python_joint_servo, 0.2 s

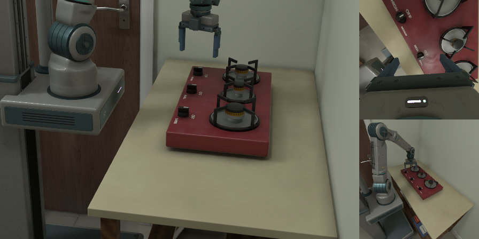R joints -57 14 -35 119 10 49 -53, 423 178 1015, 0 0 -100, 93 -36 0, 110. Torso joints 527. Base. Camera 597 -1652 1627, -11 90 -42, 99 14 3
arm.servo_j([-0.989, 0.248, -0.603, 2.082, 0.182, 0.858, -0.923])
arm.gripper.move(0.110)
torso.move(0.527)
base.move(0.000, 0.000, 0.000)

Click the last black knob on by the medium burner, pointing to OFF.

arm.servo_j([-0.946, 0.180, -0.652, 2.093, 0.131, 0.905, -0.893])
